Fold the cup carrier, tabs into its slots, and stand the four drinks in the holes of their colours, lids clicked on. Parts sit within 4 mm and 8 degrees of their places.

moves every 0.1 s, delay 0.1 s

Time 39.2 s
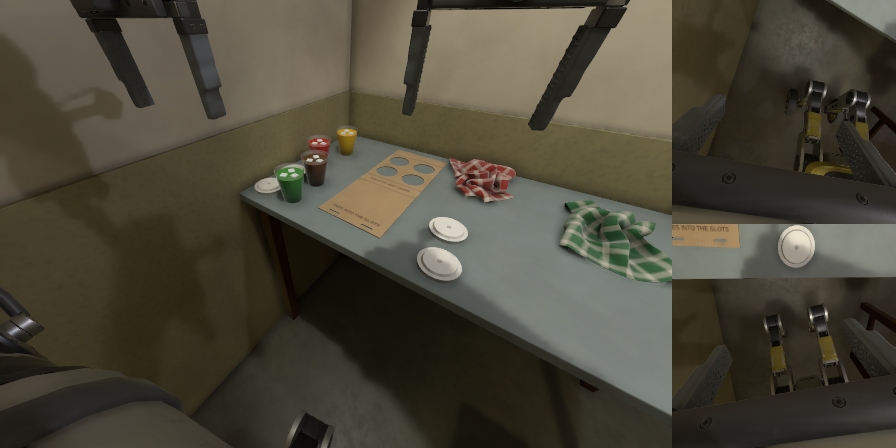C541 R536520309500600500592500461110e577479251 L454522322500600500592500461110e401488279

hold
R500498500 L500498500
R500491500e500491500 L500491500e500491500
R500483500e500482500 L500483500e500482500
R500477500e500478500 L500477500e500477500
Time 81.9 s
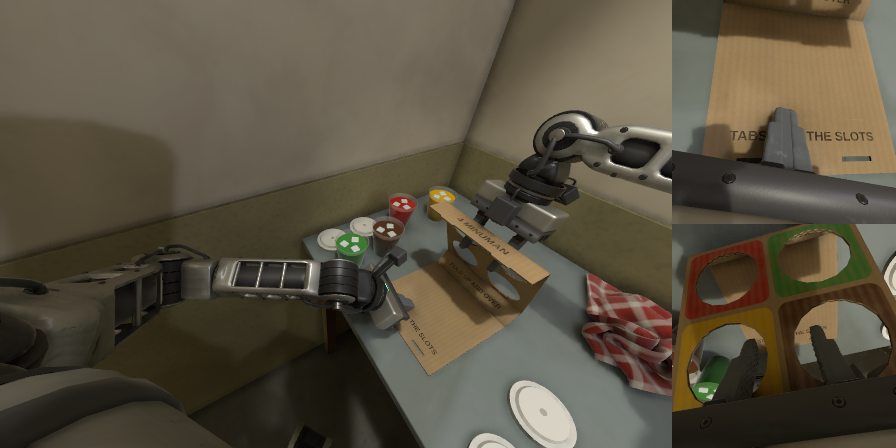C541 R566584316476596488543500410051e608527257 L542617311571568519526500403000e431580303

hold
hold
hold
R499501500500500500494
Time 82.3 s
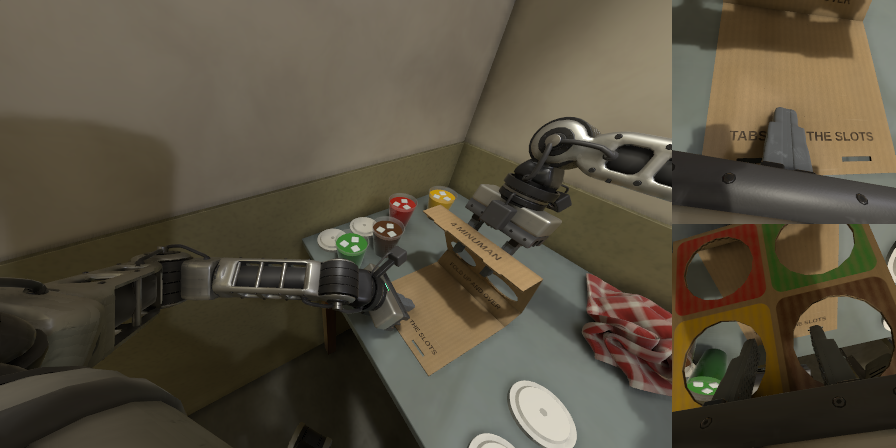C541 R564585315473595487543500410051e609528257 L542617311571568519526500403000e431580303

R497501500
R495502498500500500494
R492503497
R491504497500500500494
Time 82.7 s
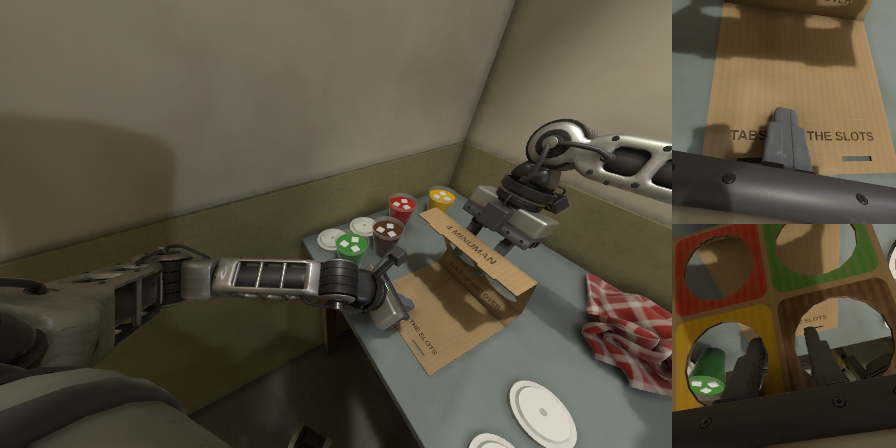C541 R562585314473595487543500410040e609528257 L542617311571568519526500403000e431580303

R490505496
R490505496500500501494
R491506497
R493505498500500500494
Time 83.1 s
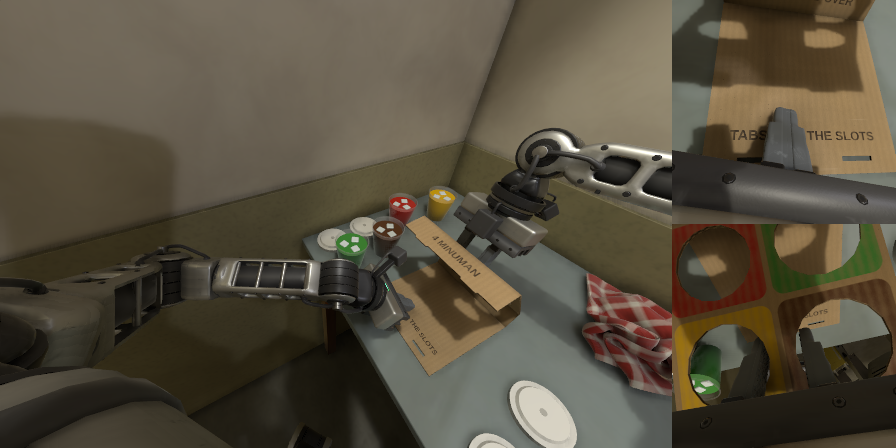C541 R558587313472595487543500410030e609529257 L542617311571568519526500403000e431580303

R496504499
R498502500500500500494
hold
R500500501499500500494
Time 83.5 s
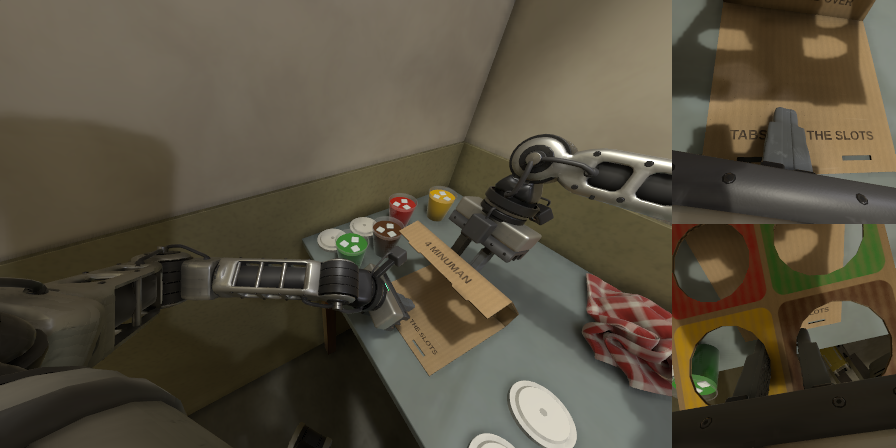C541 R557589312472595487543500410025e608530257 L542617311571568519526500403000e431580303

hold
hold
R498502500 L495507499
R495505499 L491502497
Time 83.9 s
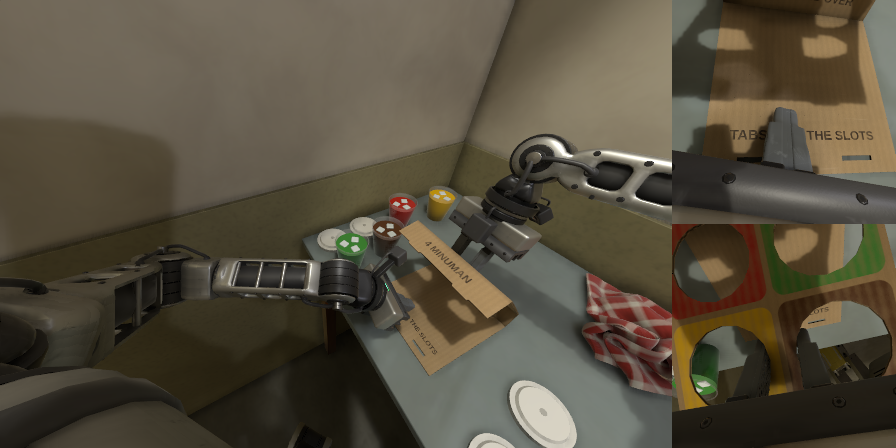C541 R557588312472595487543500410025e608530257 L542617311570568519526500403000e431580303

R491509497 L481496494
R488513495 L470492490
R487517493 L463491487
R486521493e496506504 L462495487
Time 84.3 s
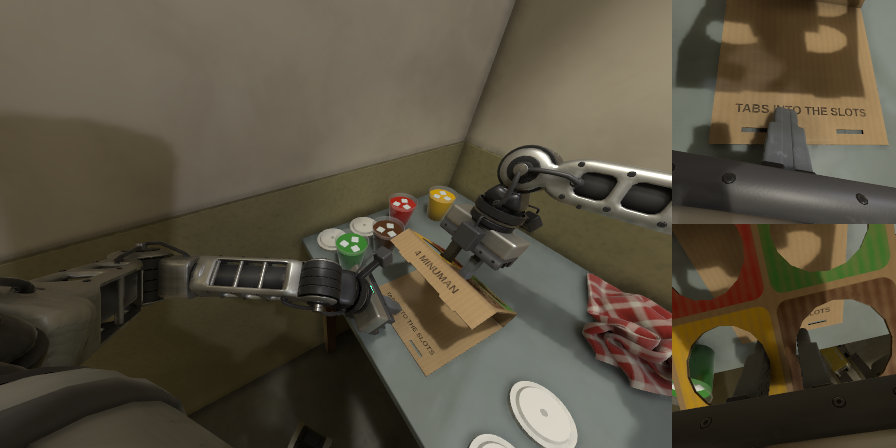C541 R553592310472595486543499410025e608531258 L532614308569570518526500404000e424578302

R486524493 L471498491
R487526493 L482499494
R490526495 L492500497
R493525496 L498500499
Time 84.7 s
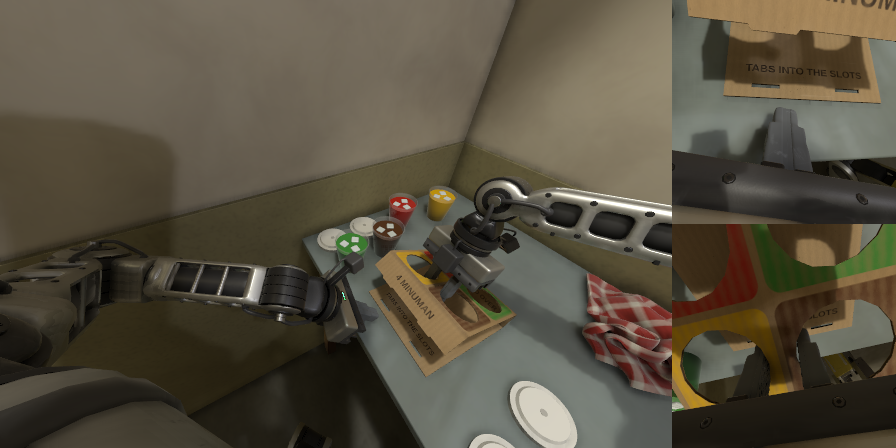C541 R547603307472595486543499410025e606535259 L521614304568571519527500404000e412572298

R495522498 L500500500
R497517498
R499510499
hold
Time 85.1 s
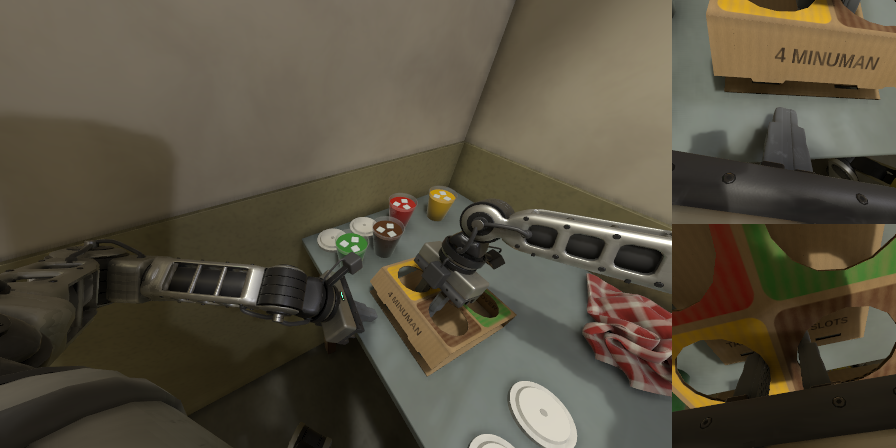C541 R545611306472595486543499410025e605539260 L521613304568571518526500404000e411572298

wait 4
R500500500
hold
hold
R498504499 L506497504
R497508498 L513494507
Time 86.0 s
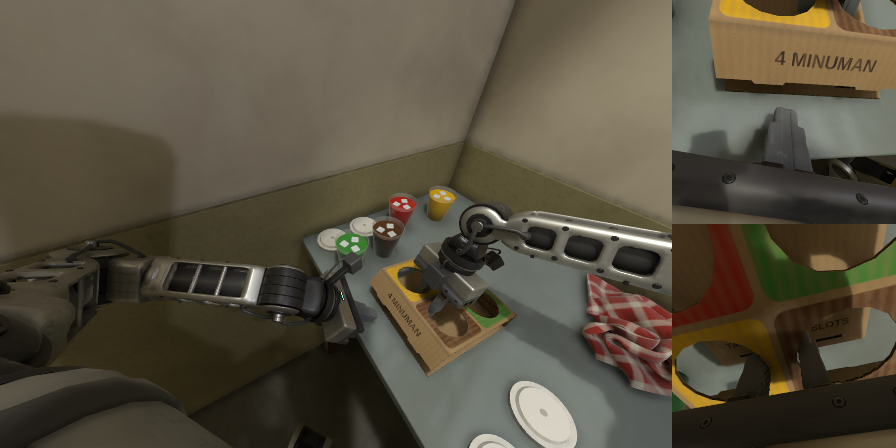C541 R545611306472595486543499410025e605540260 L521613304568571518526499404000e411572298

R496510498 L514500507
R497509498 L510508505
R498506499 L508507504
R499503499 L508504504
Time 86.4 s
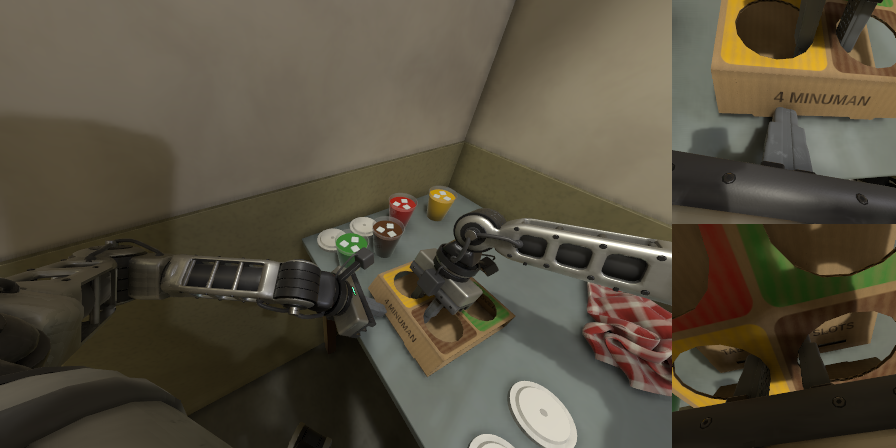C541 R543615305473595486543499410025e604542261 L526614307568571518526499404000e416574300

L507500504
L505499503
R498501499
L502499501
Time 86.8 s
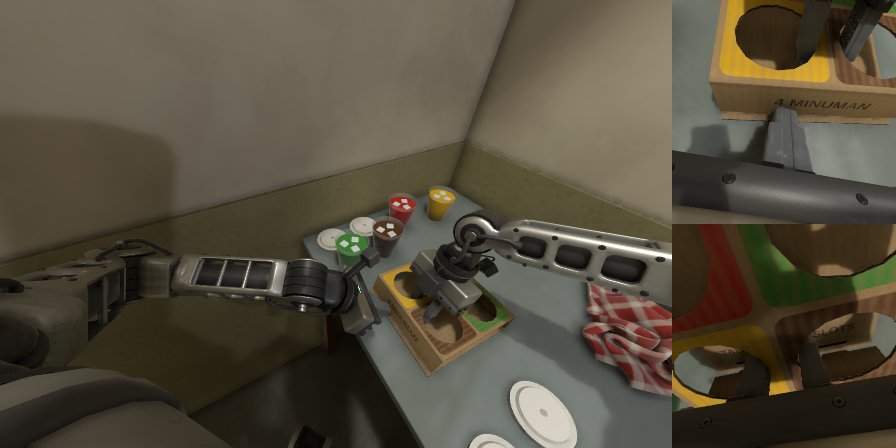C541 R543615305472595486542499409025e604542261 L529615308568571518526499404000e419575301

hold
hold
R499502499 L501500500
R499503499 L501503500
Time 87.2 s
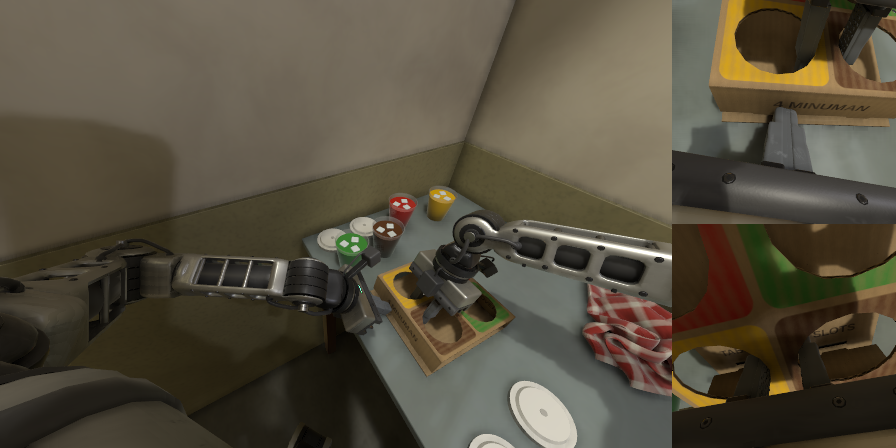C541 R543615305472595487542499409025e604542261 L529614308568571518526499404000e419575301

R499503500 L501504500
R499503500 L500504500
L500503500
R499502499 L501502501
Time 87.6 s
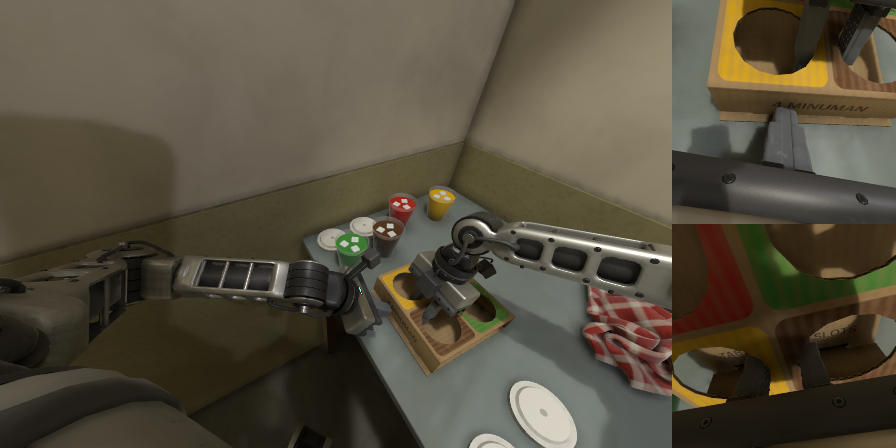C541 R543616306472595486542499409025e603542261 L529616308569570518526500404000e419576301

L502502502
L504501502
L505500502
L505500502
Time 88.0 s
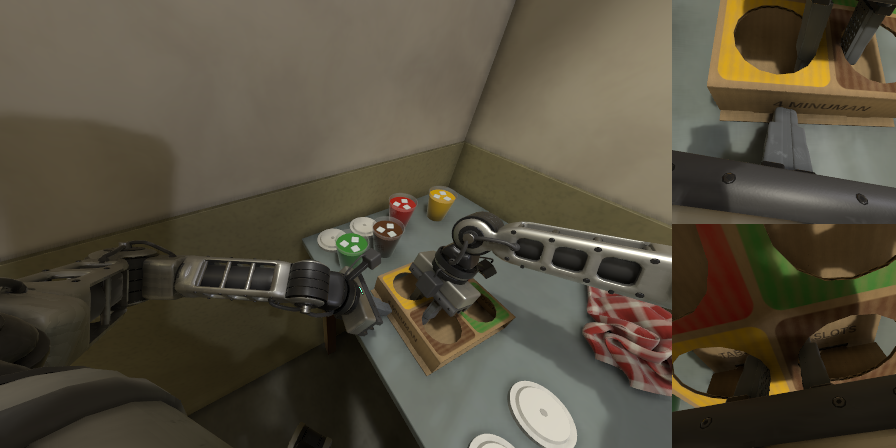C541 R543616306472595487542499409025e604542261 L530616308568571518527499404000e420576301

R499503499 L504499502
L504499502
hold
hold
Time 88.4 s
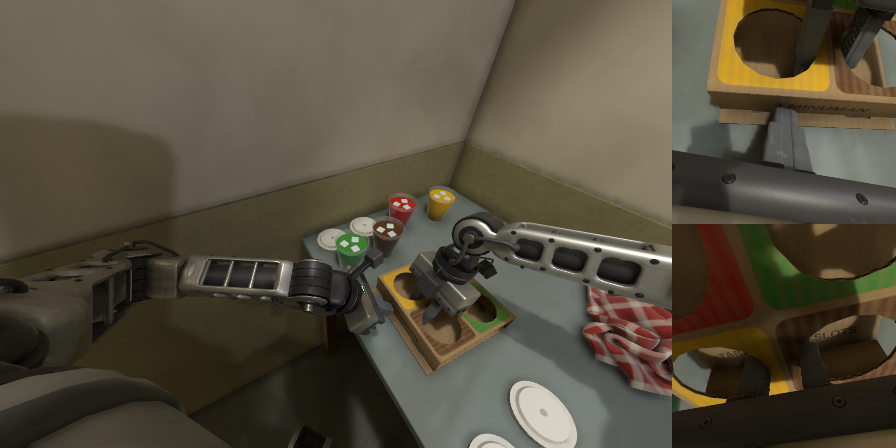C541 R543617306472595487542499409025e604543261 L530616309568571518527499404000e421576302

hold
L501499500
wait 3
R498503498500499500492
R498504499500499500524
R499502499 L497497499
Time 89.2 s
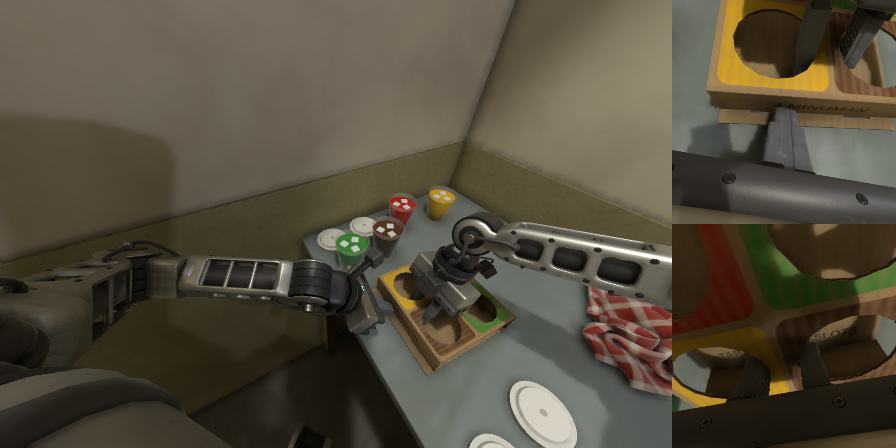C541 R543617306472595487542499409025e604543261 L530616309568571518527500404000e421576302

R502497501 L491494496
R503491502 L485486493
R504488502 L481478493500500500540
R506480503 L481471494500500500540
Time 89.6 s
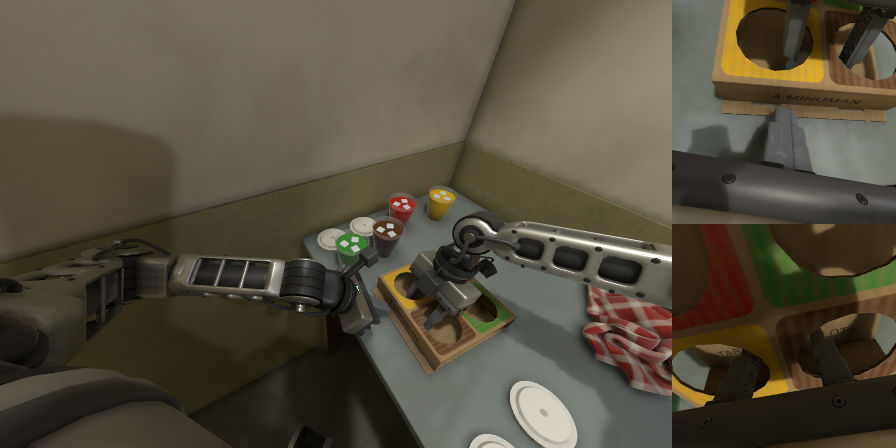C541 R544616306472595486543499410049e604542261 L527613307568571518526500404000e417574301

R508471505 L482470495500500500540
R510467505 L487476497500500500529
R509469504e505481497 L492485498
R507477503 L497493499
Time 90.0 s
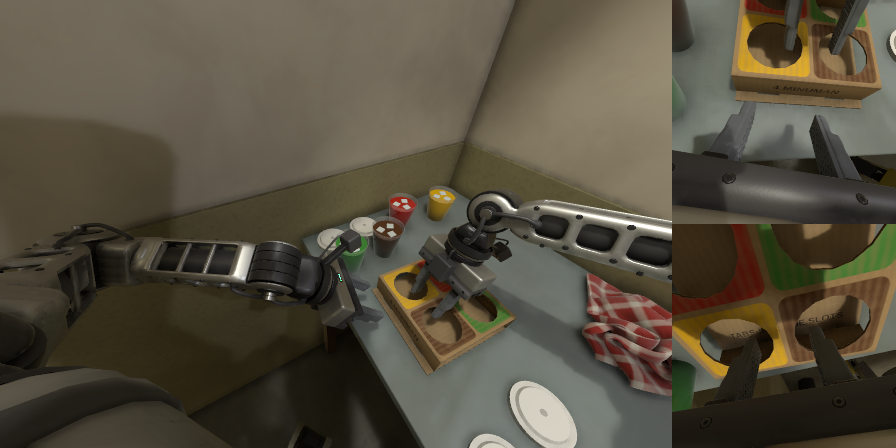C541 R547605307472595487543500410049e606537260 L519601305568571519527500404060e410566301

R504485502
R502493502
hold
hold
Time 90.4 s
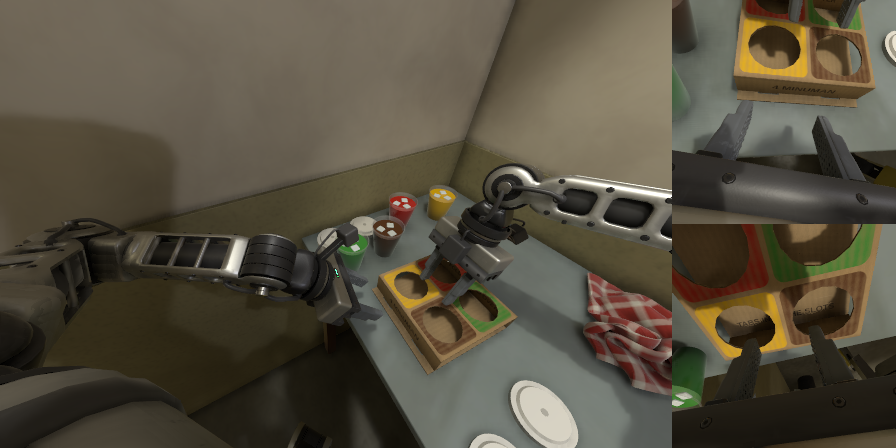C541 R549597308472595487543500410049e607532259 L519599305568571518527500404060e409565301

hold
R500500500 L500500500
R500495500e501495500 L500495500e499495498
R500487500e501487500 L500487500e499487498
R500479500e501480499 L500480500e499480499
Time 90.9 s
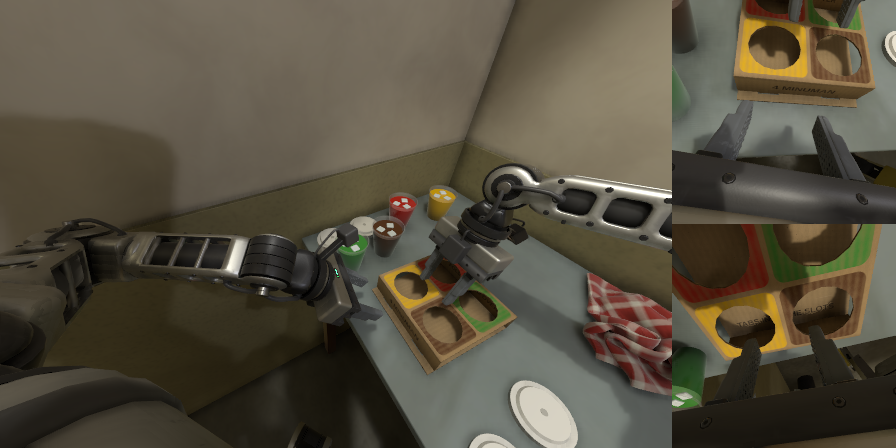C541 R549597308472595486543499410049e607532259 L519599305568571518527499404060e409565301

R500476500e501477499 L500476500e500477500
R500475500e500476500 L500475500e500476501
R500479500e500478500 L500479500e500478500
R500486500e500483500 L500486500e499483499
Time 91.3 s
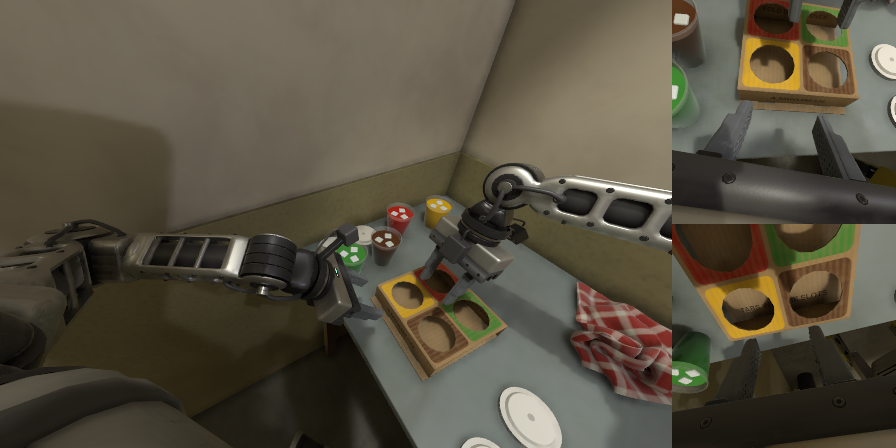C541 R549596308472595486543500410049e607532259 L519598305569570518526500404060e409565301

R500494500
hold
L500500500
hold
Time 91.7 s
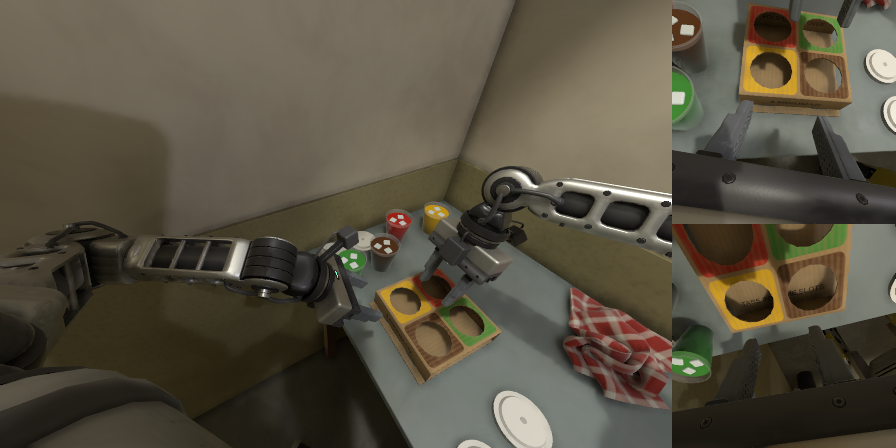C541 R549598308472595486543499410049e607533259 L519600305568571518527499404060e409566301

hold
B500500499
B499500494
B499500485
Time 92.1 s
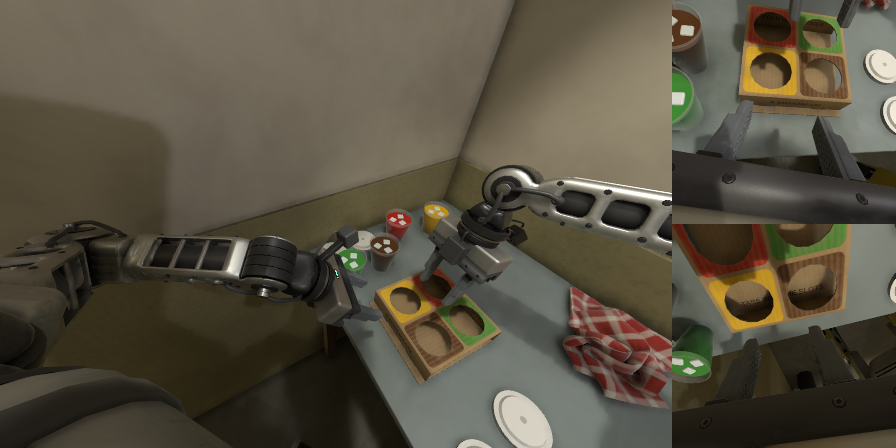C541 R549597308472595486543499410049e607532259 L519600305568571518527499404060e409566301

B498500474
R501500500 B497500464
B497500455
B496500447
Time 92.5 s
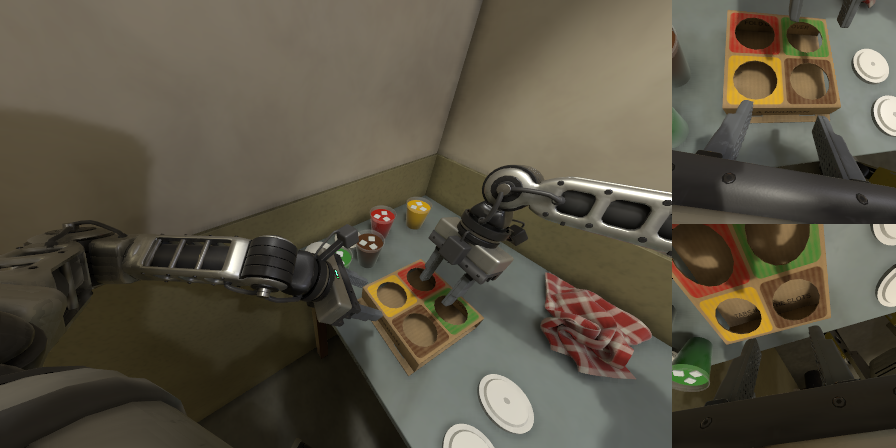C541 R549597308472595486543499410049e606532261 L519600305568571518527499404060e408565300

L501500500 B495500440
R501500499 B495501433
B495501428
B494500424
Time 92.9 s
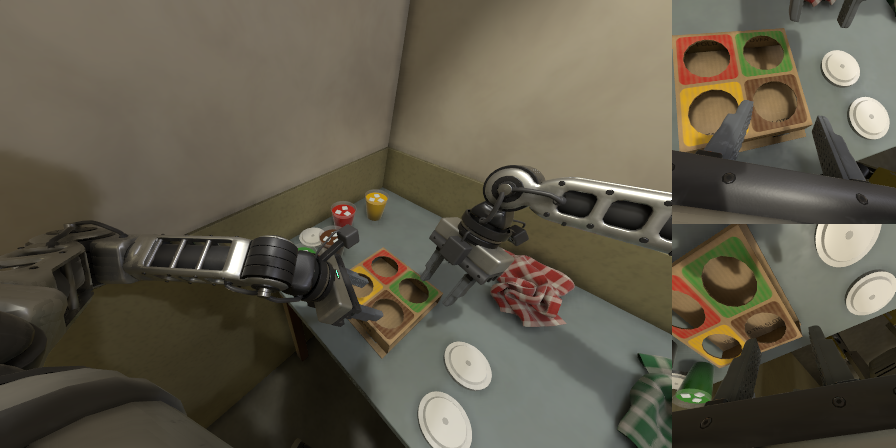C541 R549597308472595486543500410049e606532262 L519600305568571518527500404060e407566299

L500500500500501500500 B494500421
B494500419
L500500500 B494501419
B494501421
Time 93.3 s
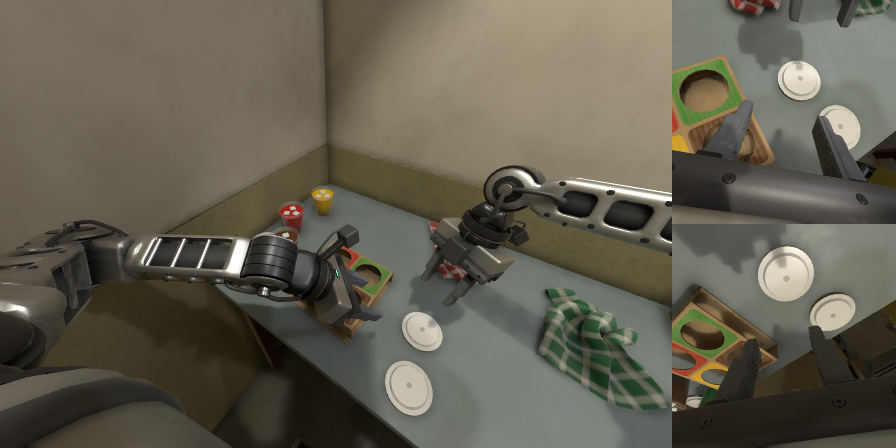C541 R549597308472595486543500410049e606532262 L519600305569571518526500403060e407565299

B494501424
B495500428
B495500433
B496500440
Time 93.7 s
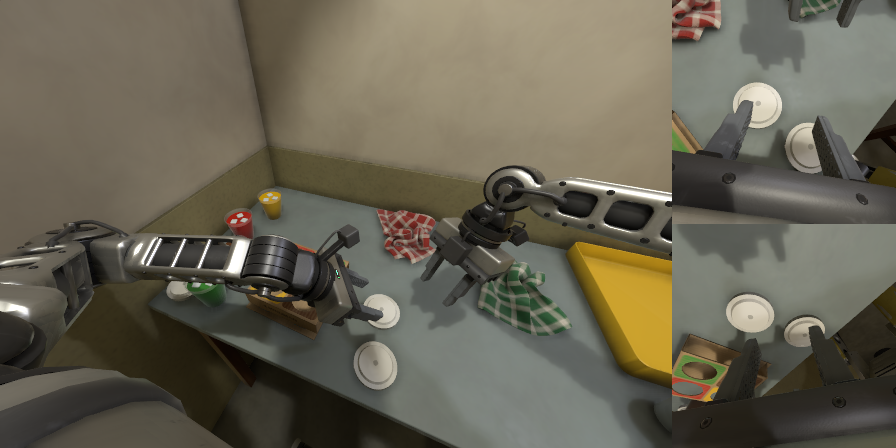C541 R549597308472595486543500410049e606533262 L519600305569571518526500403060e407566299

B496500447
B497500455
R499500501 L499500500 B497500464
B498500475
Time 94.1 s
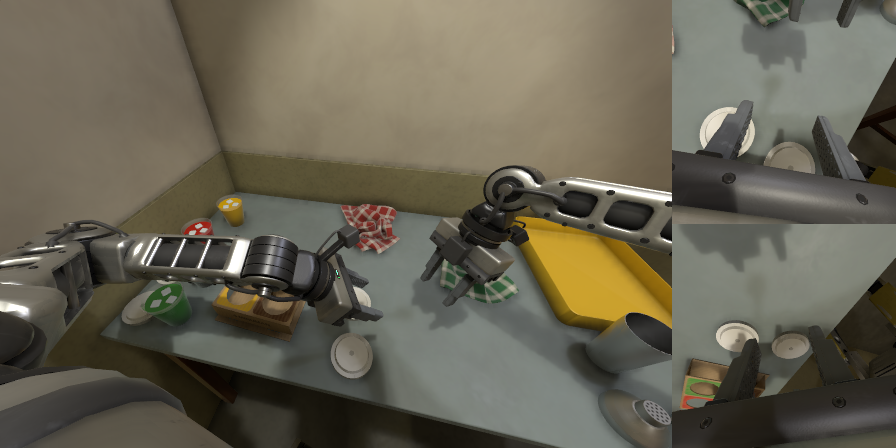C541 R549597308472595486543500410049e606533260 L519600305569571518526500403060e408566300

B499500485
R499500500 L499500500500499500500
hold
hold
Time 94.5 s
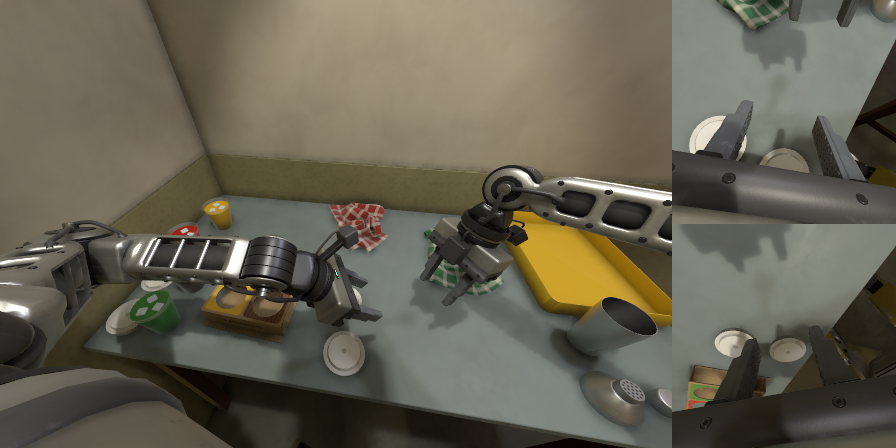C541 R549597308472595486543500410049e607533259 L518600305568571518527499404060e409565301

hold
hold
L497500510498496501538
L492501520496492501500
L477502526493486502500
